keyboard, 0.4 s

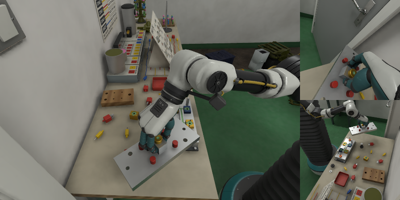R 8 392 256, 0 100 0, -80 0 -60, 24, tips 17 28 124, 25 66 125, 8 66 125, -10 43 56, -22 42 51. Base. Camera 550, -3 67 74, 100 4 0

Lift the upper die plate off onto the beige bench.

> d2 f51 s13 e16 x15
